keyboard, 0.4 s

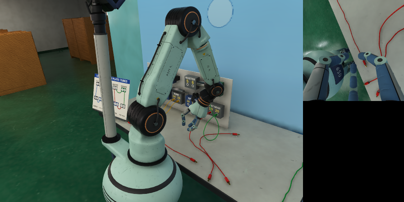R 152 565 902, -46 88 12, 84 47 -27, 27, tips 0 -21 146, 19 11 147, -19 11 146. Base. Camera 738, -3 41 91, 100 7 0

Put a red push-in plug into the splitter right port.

> d33 f22 s55 k1 q15 j4
